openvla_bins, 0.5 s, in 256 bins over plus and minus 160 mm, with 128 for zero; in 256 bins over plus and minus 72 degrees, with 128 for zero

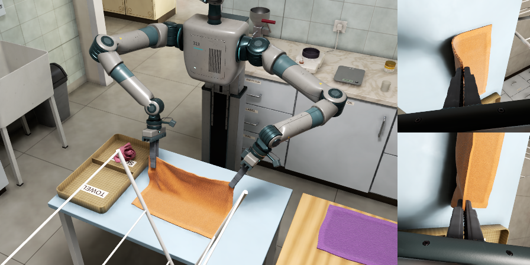R -197 142 1774, -3 97 23, -40 20 -89, 3. L 139 209 1635, -52 75 40, -40 20 -90, 4. Base. Camera 2092, 0 -81 -59

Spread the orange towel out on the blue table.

150 141 193 135 130 125 5 154 145 209 135 130 125 11 128 128 128
